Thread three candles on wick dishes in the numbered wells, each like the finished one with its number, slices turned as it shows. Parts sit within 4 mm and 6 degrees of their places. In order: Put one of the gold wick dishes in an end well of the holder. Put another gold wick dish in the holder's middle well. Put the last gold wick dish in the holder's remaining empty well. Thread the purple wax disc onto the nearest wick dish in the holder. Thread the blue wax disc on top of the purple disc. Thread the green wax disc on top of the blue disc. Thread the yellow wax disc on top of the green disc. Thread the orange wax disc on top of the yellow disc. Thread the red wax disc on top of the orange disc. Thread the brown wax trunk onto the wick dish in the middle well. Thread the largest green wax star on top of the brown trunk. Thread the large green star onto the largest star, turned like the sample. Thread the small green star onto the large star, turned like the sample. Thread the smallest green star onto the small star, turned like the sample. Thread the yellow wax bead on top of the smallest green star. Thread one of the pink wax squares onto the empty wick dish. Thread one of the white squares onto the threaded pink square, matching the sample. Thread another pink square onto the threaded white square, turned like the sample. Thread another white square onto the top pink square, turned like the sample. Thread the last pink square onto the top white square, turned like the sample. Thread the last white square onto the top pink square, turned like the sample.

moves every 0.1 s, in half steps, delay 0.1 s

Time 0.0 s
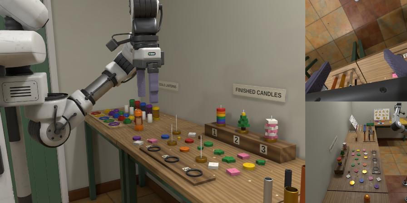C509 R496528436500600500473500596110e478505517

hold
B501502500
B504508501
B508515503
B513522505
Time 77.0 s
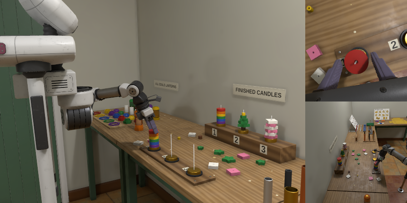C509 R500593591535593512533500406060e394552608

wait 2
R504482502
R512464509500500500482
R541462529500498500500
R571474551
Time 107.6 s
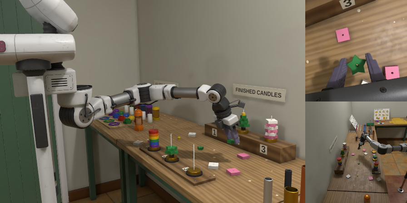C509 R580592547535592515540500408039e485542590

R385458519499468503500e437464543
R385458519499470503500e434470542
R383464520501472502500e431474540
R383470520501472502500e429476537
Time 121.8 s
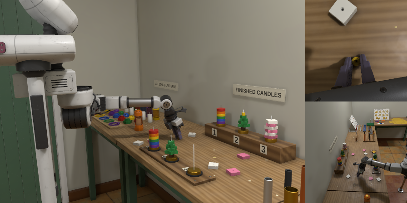C509 R536617639531593521557500418016e428559614

hold
R500500500500500500496
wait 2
R499478498
R499454494
R493434469500502500500
R488426437500504500500
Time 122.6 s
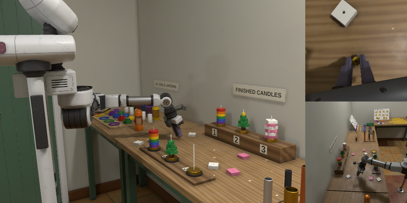C509 R535611638531593521557500418016e426554614

R481432411501504502500
R477442392499504503500e483472499
R475450386498506501500e485476498
R477452385500508500500
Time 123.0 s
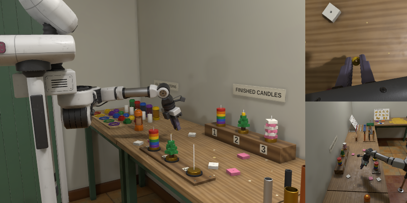C509 R532598620532593521554501416016e423548614

R476454384500508500500
R476452384498508501500
R476456384498506501500
R475462382498506501500
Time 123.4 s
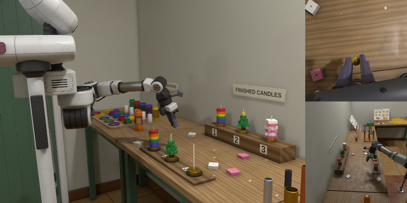C509 R526587596533592519549501413016e422541613

R476472384498506501500
R479482393
R483490419498504501500
R488496446
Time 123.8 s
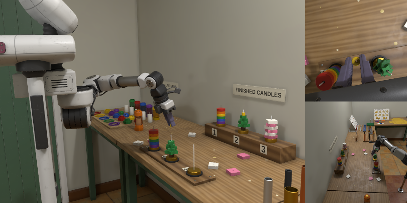C509 R521581569533593518546500411016e429533611

R495500473
R499500491
hold
hold
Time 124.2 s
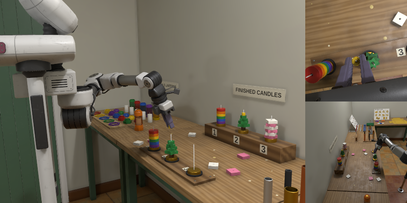C509 R519581564533593517545500411016e430533611

R498502482
R499502463
R499504456
R498508459
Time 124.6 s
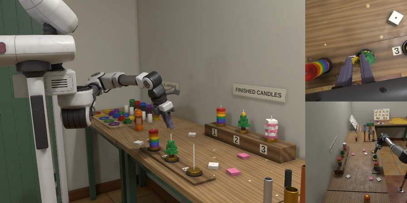C509 R519581558533593517545500411016e434531610

R498510471
R500512484
R501516495
R500520500
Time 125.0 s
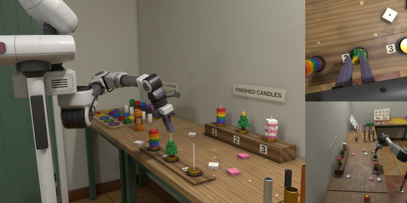C509 R519584553533593517545500411016e438531610

R500528500
R500534500
R500530500
R500522500500500500513
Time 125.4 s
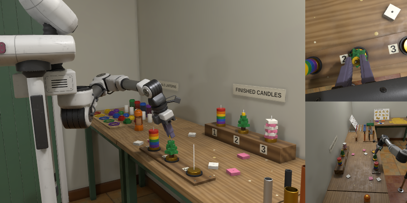C509 R519590553533593517545500411016e439534611

R500512500
hold
hold
hold
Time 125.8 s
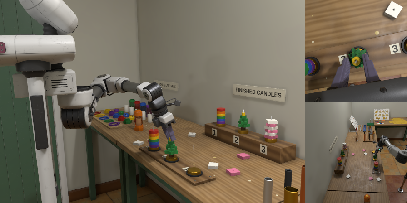C509 R519592553533593517545500411029e439534611

hold
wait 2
R505480497500500500531
R515462491
R544464473500504500500
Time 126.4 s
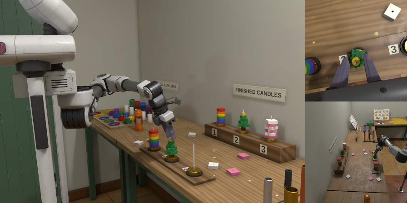C509 R521588553533593517545500411029e440532610

R576478456500508500500
R597500443500510500500
R605520438500512500500e617512457
R607538437502512499500e611524456
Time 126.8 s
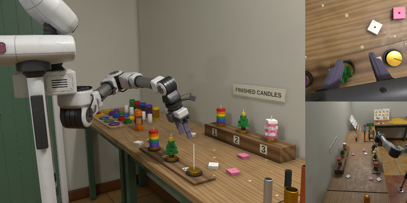C509 R540587541534593514539500408060e462531603

R604548436501514497500
R602552437499514498500
R600554441499514498500
R597552443499512498500
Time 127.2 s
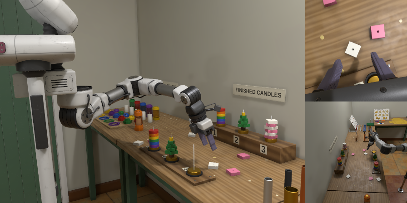C509 R562597528535593511529500404060e483538591

R588548449500510500500
R568536461502508499500
R544526476501504497500
R520512487
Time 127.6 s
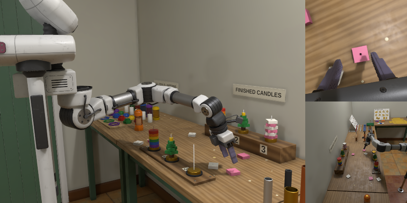C509 R576605520536593510524501403060e494543582

R507504496
hold
hold
R500516500
R500532500500502500500
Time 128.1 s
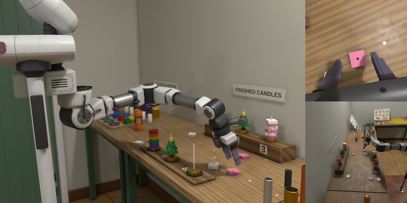C509 R578606519537593509524500403060e496544580

R500542500
R500542500
R500536500
R500524500
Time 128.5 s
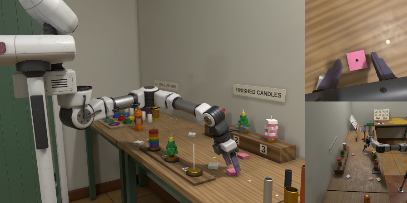C509 R578615519536593509523500403060e496549580

R500512500
hold
hold
R500500500500500500473
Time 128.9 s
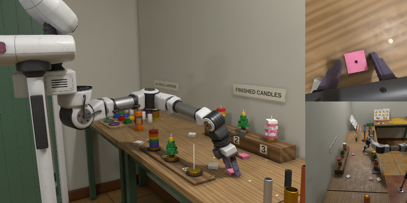C509 R578617519537593509523500403060e496550580

hold
hold
hold
hold
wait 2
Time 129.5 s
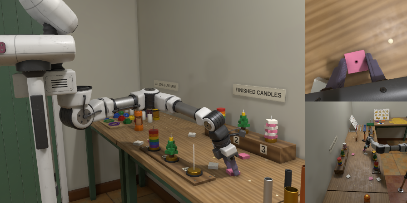C509 R578617519537593509523500403039e496550580

hold
R498478501500500500493
R494452501500498500504
R477422500500494500500
R456404497500488500500
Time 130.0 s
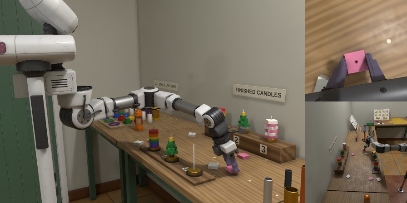C509 R577610519537593509524500403039e495544581

R434400496500482500500
R419404498500478500500
R412416498501478502500
R414430497501480502500
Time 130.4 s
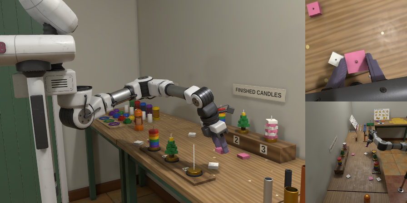C509 R562589518536592514537500407039e488531585

R428454497499486503500
R448478499
R474494500
R493498500500498500500
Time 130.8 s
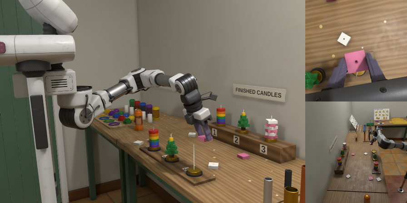C509 R549581518534593516545500410039e484527587

hold
hold
R484500496
R468502494
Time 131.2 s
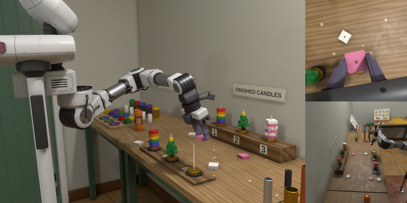C509 R548581517533593517545500411039e484526587

R460504492
R463508492
R474512495
R486512497
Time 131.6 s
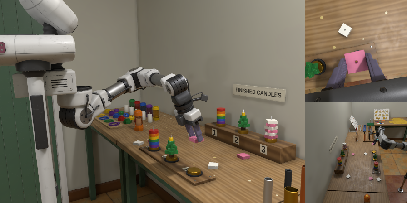C509 R539582516534593517545500411039e482526588

R495516499
R500522500
R500534500
R500546500
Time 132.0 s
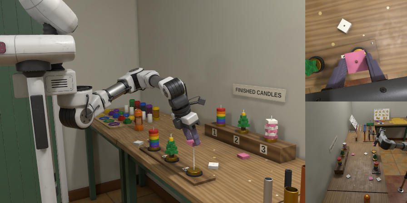C509 R538586516533593517545500411039e482528589

R500562500
R502574499e514542501
R502576499
R500570500
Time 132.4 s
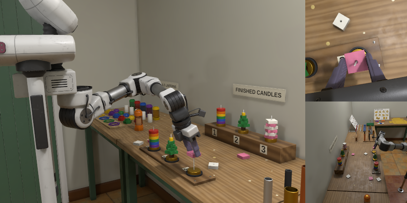C509 R539600516533593517545500411039e485536589

R498552501
R500532500500500500513
R500514500
hold
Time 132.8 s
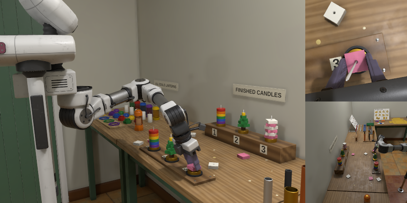C509 R539610516533593517545500411039e486540589

hold
hold
hold
hold
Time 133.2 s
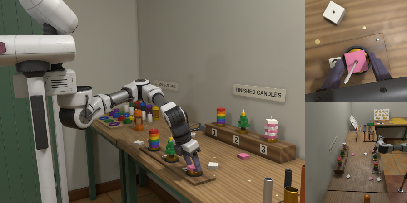C509 R539610516533593517545500411052e486540589

hold
R500478500500502500508
R504450502500504500500
R517422516500516500500
R531406528500530500500
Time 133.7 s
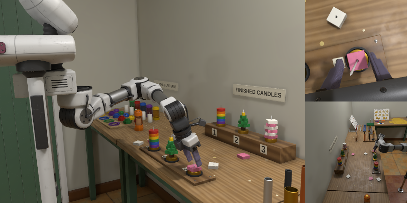C509 R540600517534593515540500408057e483535590

R545404538500540500500
R549416542500542500500
R543446537500536500500
R534480529500530500500
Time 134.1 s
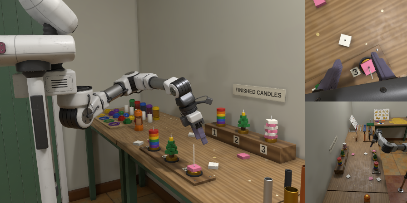C509 R549583525537593505513500401060e475531596

R533526527500532500500
R535564530500538500500
R539588533500540500500
R539592533499538498500
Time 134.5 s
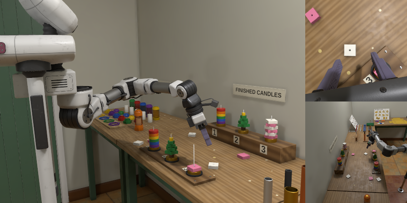C509 R557594532537593495486500401060e473541600

R530574526499528498500
R519550519500516500500
R508524509
R504508502502502499500
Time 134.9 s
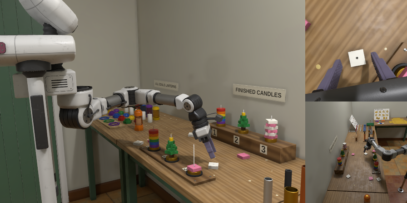C509 R562606536536593489472500404060e472549601

hold
R500500500500500500500
R500502500
R500514500
R500530500
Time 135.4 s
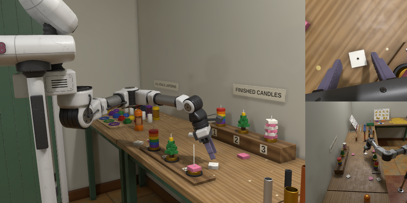C509 R562606536536593490472500404060e472550601

R500540500500502500500
R499542498
R500536500
R500524500
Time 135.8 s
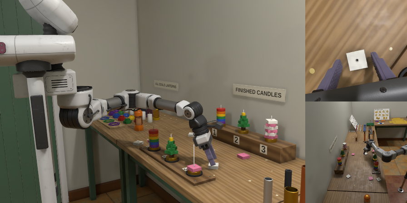C509 R562615536536593489471500404060e472554601

hold
hold
R500500500
R500500500500500500472
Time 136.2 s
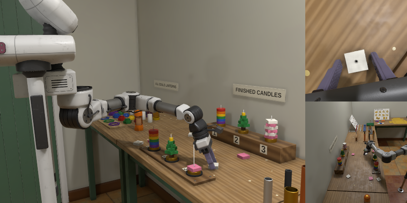C509 R562617536536593489471500404060e472555601

hold
R500500500
hold
hold
hold
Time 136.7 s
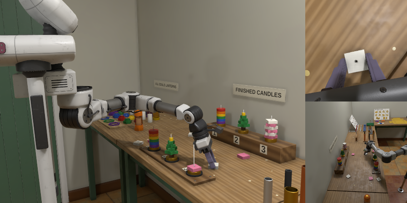C509 R562617536536593489471500404039e472555601

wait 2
R500478500500500500504
R496454498500502500500
R482426490500508500500
R467406480500516500500
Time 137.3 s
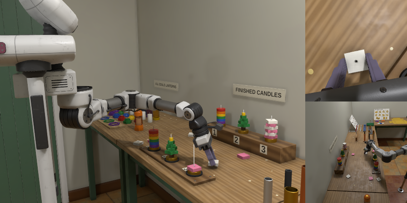C509 R561610535536593489470500405039e471550601

R452400471500524500500
R438404463500530500500
R431414460498528501500e476470507
R432428462498524501500e480476505
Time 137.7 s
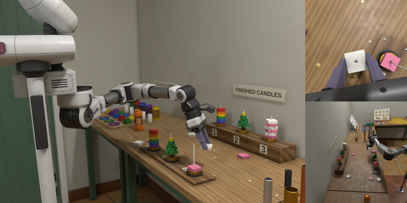C509 R552592530534593484455501411039e467543603

R445454468501516502500e489482502
R459476476501510502500
R480492486
hold
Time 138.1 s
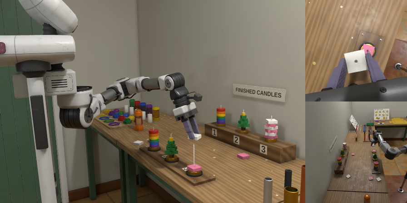C509 R539580522531593479444501417039e464538604

hold
R499502487
R498502473
R497504469
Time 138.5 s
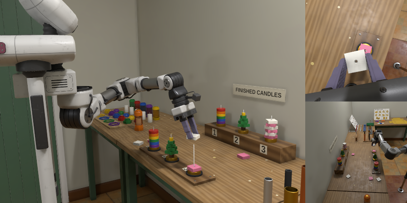C509 R539581520531593479444500417039e466538603

R497508472
R496512479
R500512488
R500514496
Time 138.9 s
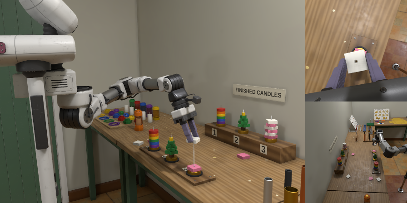C509 R538582515531593479444500417039e468538601

R500520500
R500532500
R500542500
R500554500
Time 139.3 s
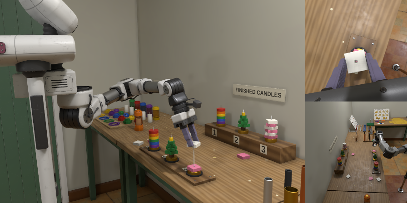C509 R538587515531593479444500417039e469540601

R501564502
R500564500
R500558500
R500544500
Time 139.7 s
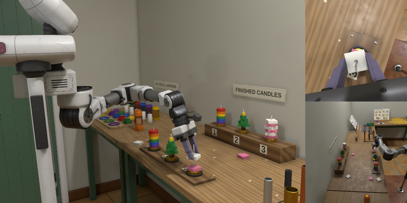C509 R538600515531593479444500417039e469546602

R500528500500500500513
R500512500
hold
hold
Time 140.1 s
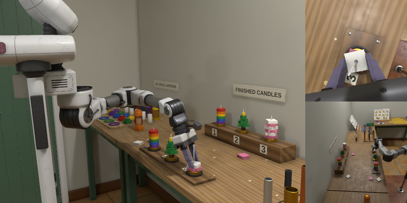C509 R538607515531593479444500417039e470549602

hold
hold
hold
hold
R500480500500500500508
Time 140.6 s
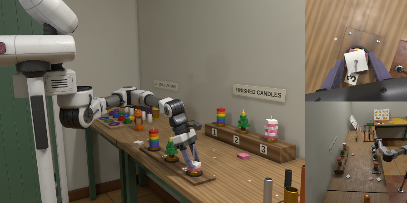C509 R538607515531593479444500417052e470549602

R500454500500498500500
R500426500500492500500
R501408502500484500500
R507408503500480500500
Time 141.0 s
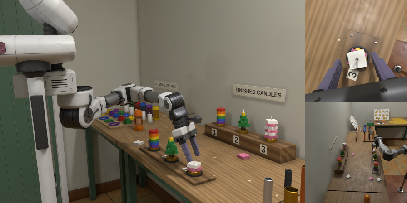C509 R538595515532593480447500415060e469541602

R516426511500480500500
R543456532500476500500
R572482552500470500500
R591504564500466500500
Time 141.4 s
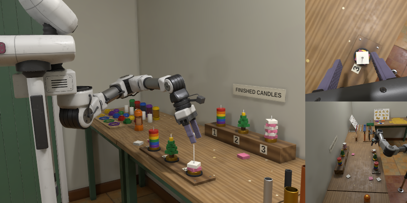C509 R545581520534593486463500407060e470534599

R597518570500462500500
R597530570502460499500
R596540568502458499500e539520479
R593548568501458497500
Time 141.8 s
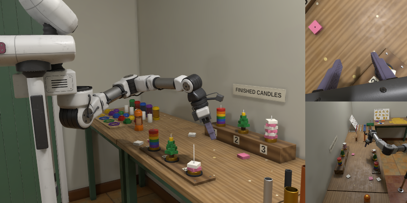C509 R563585533536593495487500401060e475535597

R592554566501460497500
R592554566502462499500
R590552567502464499500
R585550563501470497500
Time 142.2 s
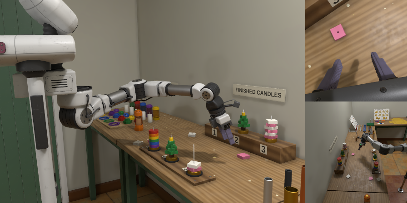C509 R585596549536593507520500402060e487542589

R576546555499478498500
R558536542500484500500
R540524527502490499500
R519512512
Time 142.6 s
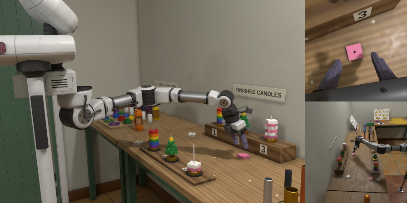C509 R600605560534593513535500406060e495548581

R505504504
hold
hold
hold
